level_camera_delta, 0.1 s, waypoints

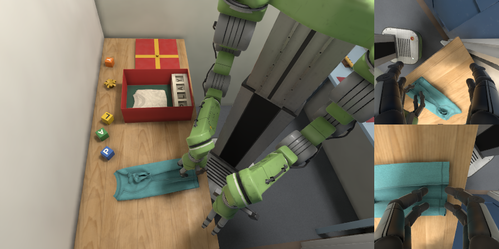R 100 854 318, 0 100 0, 98 0 18, 32, tips 18 -24 147, 18 24 147, -18 24 147, -18 -24 146. L 184 743 144, 0 100 0, -54 0 -84, 126, tips 18 74 147, 18 -74 147, -18 -74 146, -18 74 147. Base. Camera 894, 8 84 54, 100 -10 0

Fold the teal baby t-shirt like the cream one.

R500510500500500500501t500500500i500500500m500501500r500500500 L500501501t500500500i500500500m500500500r500500500 B500500500
